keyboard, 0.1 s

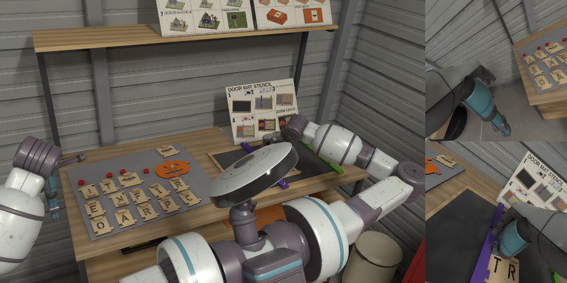R 311 938 1392, 0 100 0, -39 0 92, 23, tips 21 36 153, 30 79 155, 6 80 155. L -431 718 795, -1 100 -1, 66 0 -75, 119, tips 21 14 152, 30 -130 154, 6 -130 154. Base. Camera 1021, 3 53 85, 100 -6 0

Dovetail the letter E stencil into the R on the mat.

R> a22 f1 s8
